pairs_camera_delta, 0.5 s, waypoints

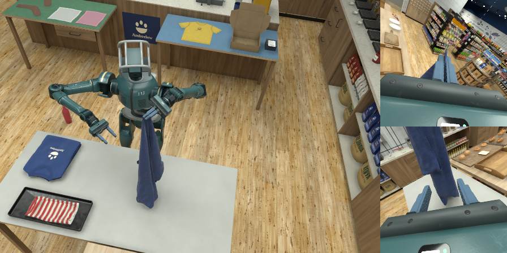R -471 71 1730, 73 66 -16, -63 56 -54, 57. L -211 -43 1397, -67 57 -47, -68 -73 8, 3. Base. Camera 2618, 7 -66 -75

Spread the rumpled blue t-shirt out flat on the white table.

R: position x=-12 y=-11 z=+10 rotation rx=-2.3 ry=-0.2 rz=-3.9 grip=+3 | L: position x=-3 y=-7 z=-8 rotation rx=-0.1 ry=-0.1 rz=+0.0 grip=-3 | base forward=+0 left=+0 turn_left=+0.0
